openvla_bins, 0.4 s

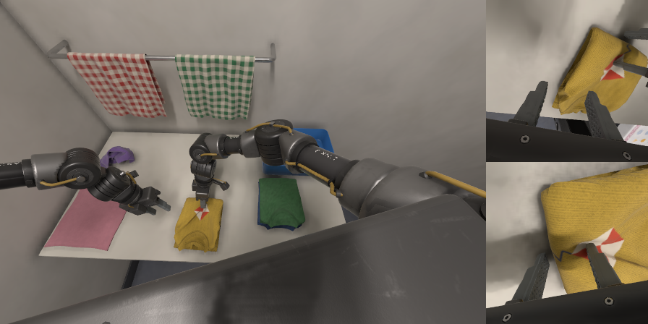R -166 163 772, -14 71 69, 0 70 -72, 51. L -302 174 654, 30 55 78, 94 -28 -17, 51. Base. Head -15 56. Camera 760, 0 -56 -83

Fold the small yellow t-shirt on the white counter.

128 129 130 128 128 128 117 128 128 128 128 128 128 117 128 128 128 128 128
